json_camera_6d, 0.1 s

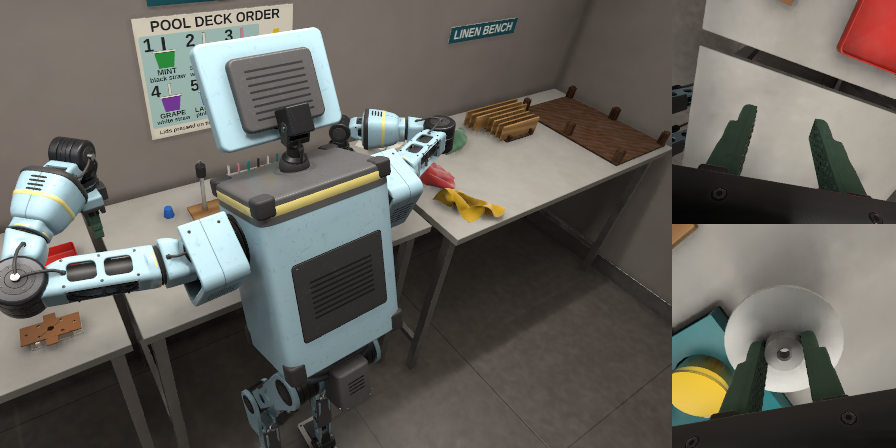R -1 -147 1698, -7 76 65, 97 -10 23, 30. L -587 7 1191, -9 76 64, -63 -54 56, 46. Base. Camera 1086, 9 -76 -64
{"right": {"position": [-0.001, -0.147, 1.698], "rotation": [-0.240, -0.645, 0.726, 0.968, -0.102, 0.230], "gripper": 0.030}, "left": {"position": [-0.587, 0.007, 1.191], "rotation": [-0.774, 0.356, -0.524, -0.628, -0.543, 0.557], "gripper": 0.046}, "base": [0.000, 0.000, 0.000]}

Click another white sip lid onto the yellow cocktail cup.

{"right": {"position": [-0.040, -0.137, 1.666], "rotation": [-0.135, -0.648, 0.749, 0.987, -0.024, 0.157], "gripper": 0.018}, "left": {"position": [-0.587, 0.007, 1.191], "rotation": [-0.774, 0.357, -0.524, -0.628, -0.543, 0.557], "gripper": 0.046}, "base": [0.000, 0.000, 0.000]}
